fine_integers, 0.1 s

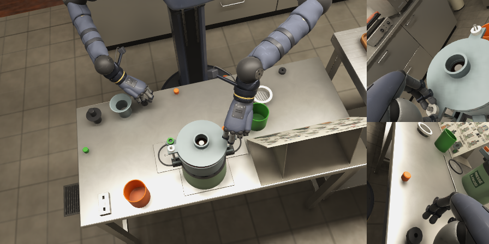R 239 -318 55, 0 0 -100, 62 79 0, 44, tips 15 17 124, 24 76 125, 6 76 125, -10 40 66, -21 39 59. L 620 -84 259, 2 -1 -100, -79 62 -2, 13, tips 15 -32 124, 24 -60 125, 6 -60 125, -10 -43 56, -22 -42 51. Base. Camera 1023 -286 1178, -47 7 -88, 32 94 -9
23893,-31833,5506,10285,29646,24,4405,1469,1732,12428,2358,7629,12504,608,7645,12521,-1007,3983,6573,-2149,3879,5946,62036,-8372,25873,-13660,28132,-198,1316,1489,-3215,12415,2420,-6048,12521,627,-6013,12533,-971,-4315,5582,-2174,-4157,5106,0,0,0

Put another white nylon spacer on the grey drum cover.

23885,-31827,5514,10285,29647,24,4429,1446,1687,12429,2355,7633,12501,605,7648,12517,-1008,3967,6601,-2091,3952,5946,62034,-8297,25502,-13667,28125,-208,0,1585,-4349,12069,2280,-5503,12348,603,-5449,12343,-981,-4340,5562,-2142,-4156,5108,-1,1,-2
